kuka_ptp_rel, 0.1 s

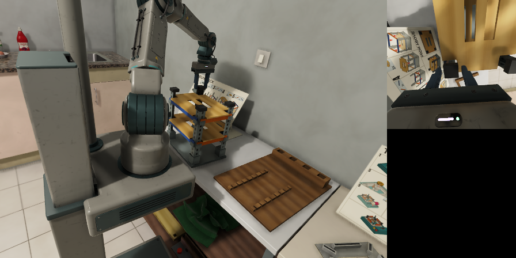R joints -68 40 -45 87 30 66 108, 497 350 287, 0 0 -100, -100 2 0, 49. Torso joints 598. Base. Camera -148 -513 604, 52 71 -47, 83 -54 11

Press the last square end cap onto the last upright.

PTP_REL {A1 -0.02, A2 -0.35, A3 -0.19, A4 -0.46, A5 -0.31, A6 0.71, A7 0.20}
